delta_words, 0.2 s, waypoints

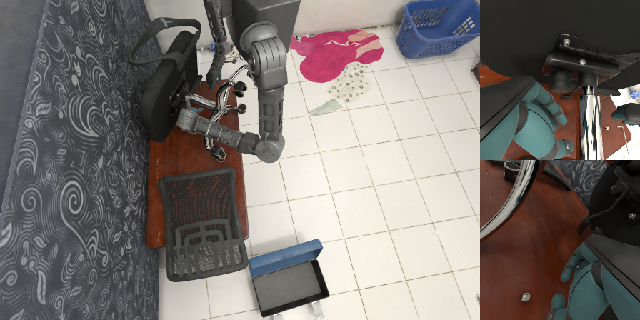R -130 1398 972, 1 100 0, -59 0 -81, 11, tips 18 29 106, 17 66 108, 7 43 74, -10 40 66. L -190 1173 676, 53 62 58, 82 -55 -17, 22, tips 15 -29 124, 21 -66 126, 4 -66 125, -12 -66 122. Base. Camera 1839, 1 94 34, 100 -1 0

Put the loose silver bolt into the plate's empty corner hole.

R right 0 open 14t500487514i499515515m499505523r500500500 L right 0t500500500i500500500m500500499r500501500 B500500500
